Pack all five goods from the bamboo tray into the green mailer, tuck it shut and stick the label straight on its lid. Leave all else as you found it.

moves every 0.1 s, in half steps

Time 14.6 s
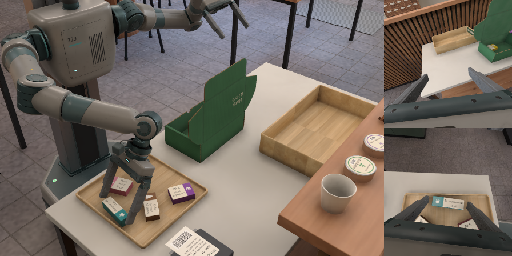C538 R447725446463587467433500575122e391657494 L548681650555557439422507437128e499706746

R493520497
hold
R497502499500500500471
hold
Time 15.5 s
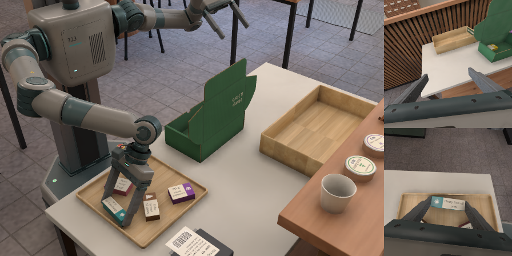C538 R446727445462586467433500575099e391658494 L548681650555557439422507437128e499706746

R509426532500484500500
R519416559500472500500
R527416585500460500500
R533418598502454499500
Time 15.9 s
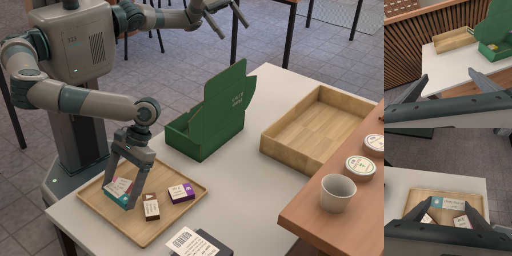C538 R448718450466586463427500568099e388651493 L548681650555557439422507437128e499706746

R535422604502450499500
R537426607503450501500e490442511
R539434608501450502500
R547442608501450502500
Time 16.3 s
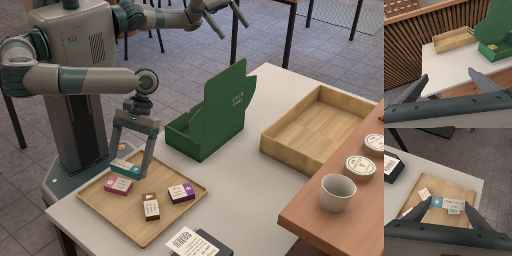C538 R455705468478586455410500544099e385642494 L548681650555557439422507437128e499706746

R554454608501450502500
R562466605502450499500
R571480604502450499500
R578492604502448499500
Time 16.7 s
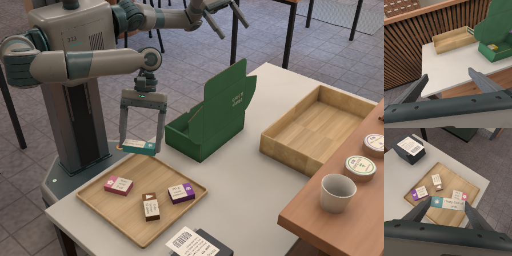C538 R463699482489586451402500522099e388637497 L548681650555557439422507437128e499706746

R584500607500448500500
R587506608500448500500
R590508608502448499500e562500536
R589510607502448499500e560502537
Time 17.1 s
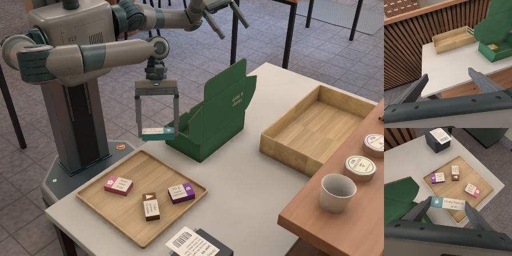C538 R476699499502586450400499495099e396636502 L548681650555557439422507437128e499706746

R589510607502450499500e562502541
R590510608502450499500
R588510610502448499500
R588510610501448497500
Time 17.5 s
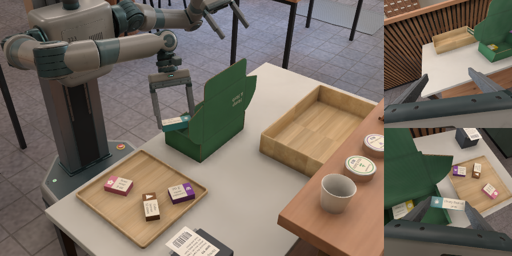C538 R490701515515587453405499468099e406637508 L548681650555557439422507437128e499706746

R588510610501448497500
R588510610499448498500
R588508610500448500500
R585508609500450500500
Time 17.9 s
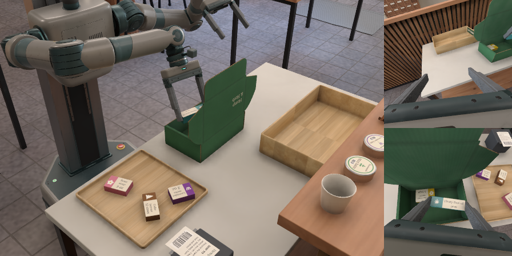C538 R504703532528587459417500444099e415639515 L548681650555557439422507437128e499706746

R575508597502456499500
R559506579501464497500
R537502550501476497500
R517500527
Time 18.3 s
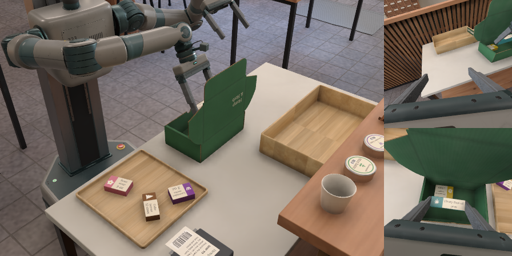C538 R515705546536587466432499427099e421642521 L548681650555557439422507437128e499706746

hold
hold
hold
hold
R498516501
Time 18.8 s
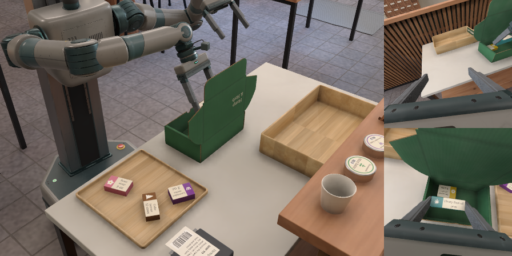C538 R517705548538587468435500424099e422642521 L548681650555557439422507437128e499706746

R497538499
R497570499e511536498
R497592499
R498598501
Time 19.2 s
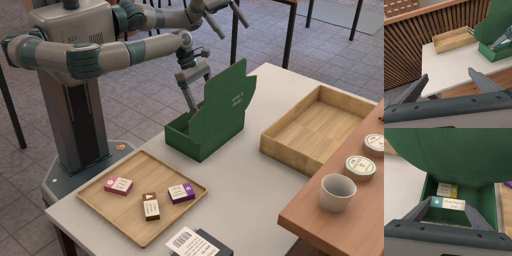C538 R517713548538587467435500424099e423646521 L548681650555557439422507437128e499706746

R497592502
R497574502
R496552501
R496530501
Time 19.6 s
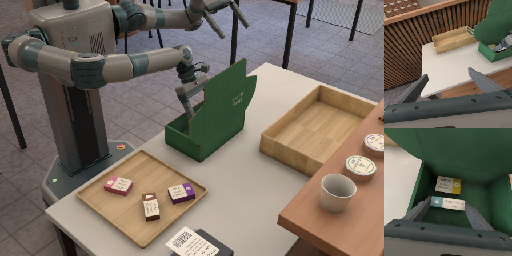C538 R517726548538587468435500424099e424654520 L548681650555557439422507437128e499706746

R497514499500500500510
R497504499500500500509
hold
hold
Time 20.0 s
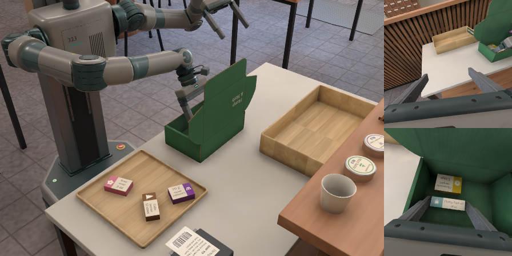C538 R517728548538587468435500424108e424655520 L548681650555557439422507437128e499706746

R498494501
R498472501
R497444499
R497408499
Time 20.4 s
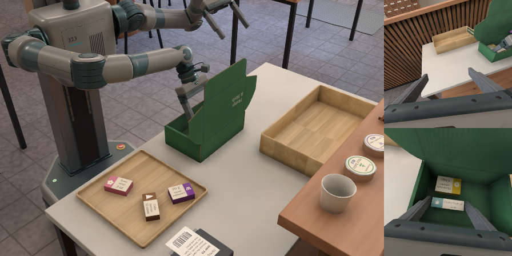C538 R517724548538587468435500424108e424653520 L548681650555557439422507437128e499706746

R492382495500500500497
R473380477500496500500
R449394452500494500495
R425426425500490500500e412456431
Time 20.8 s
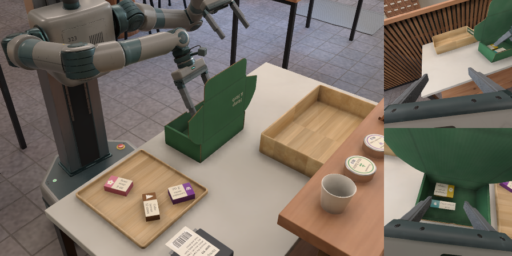C538 R513707544538587468436500423102e419644518 L548681651555557439422507437128e499706746

R408454407501488502497e392474415
R397474397501486502500e382488410
R393484395501484502496e372500409
R392486394501484502500e368506414
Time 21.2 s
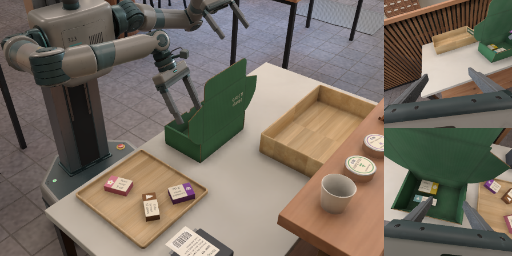C538 R499703529540587471443500418095e402640504 L548681650555557439422507437128e499706746

R392490394501486502497e363510422
R392494394501486502500e361514430
R392502394501486502497
R391510392501484502500
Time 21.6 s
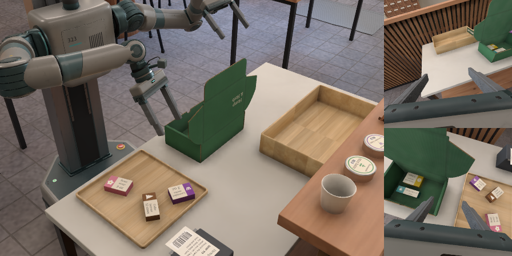C538 R483702512542587475449500414089e381642493 L548681650555557439422507437128e499706746

R392520394501484502497
R392528394501486502500
R393532395501486502496e365540469
R393536395501486502500e366536478
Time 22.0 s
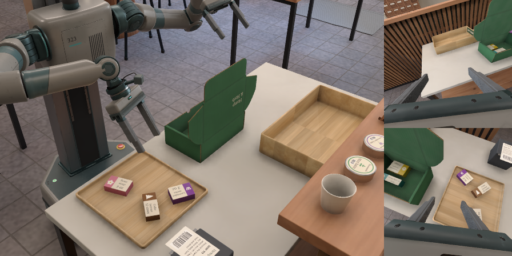C538 R467706496543588479456500410082e359648486 L548681650555557439422507437128e499706746

R394538397501484502497
R394538397501484502500
R397534400501486502500
R412530412500488500500
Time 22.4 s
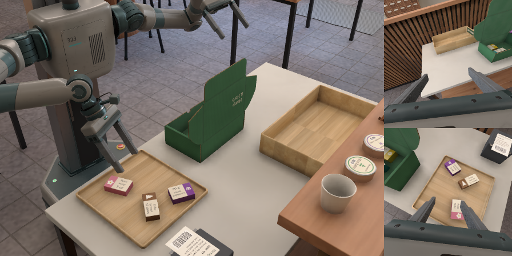C538 R451712480544588483464500407079e339654483 L548681650555557439422507437128e499706746

R429524432498492501500
R455514457498494501500
hold
R490502492
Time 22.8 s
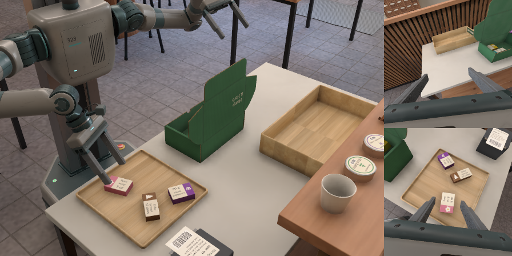C538 R445715473544588484467500406079e330658484 L548681650555557439422507437128e499706746

R495500496500500500500
hold
R497498499
R498500501
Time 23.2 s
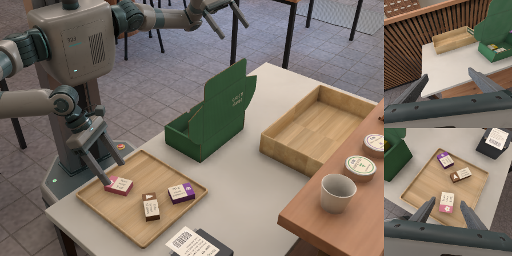C538 R444715473544588485467500406079e329658484 L548681650555557439422507437128e499706746

R501514502
R504530499
R507548500
R511556498e517520496
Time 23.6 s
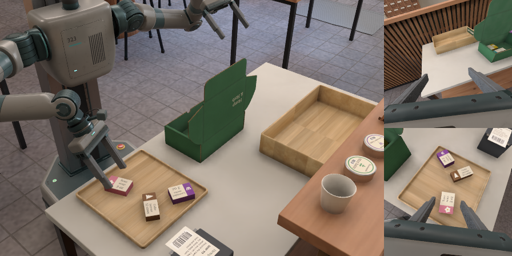C538 R445719473544588485467500406079e330660484 L548681650555557439422507437128e499706746

R511558498500502500500
R508550497
R504534499
hold
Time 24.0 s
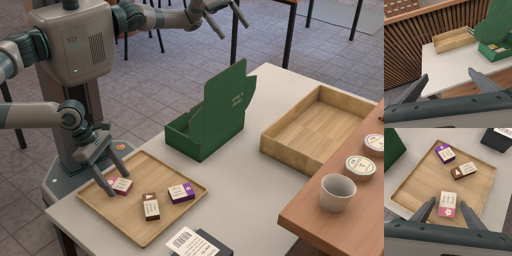C538 R447727472544589484466500406079e332663483 L548681650555557439422507437128e499706746

hold
R498502501500500500464
hold
hold
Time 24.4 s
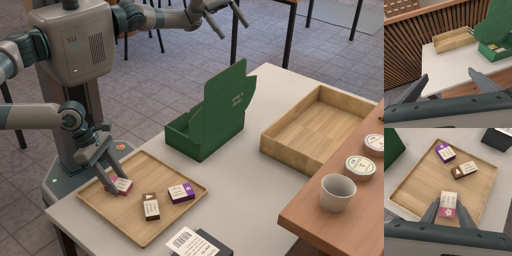C538 R447728472544589484466500406049e332663483 L548681650555557439422507437128e499706746

hold
R498494501
R501474502500500500492
R507452507
R533436529499506498500
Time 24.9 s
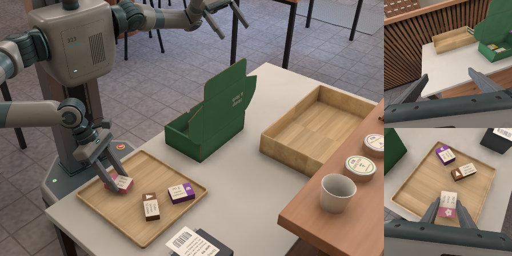C538 R447724473544589484466500406049e333662483 L548681650555557439422507437128e499706746

R560432552500510500500
R586438573500514500500e601454501
R601444582500516500500
R606450589500518500500
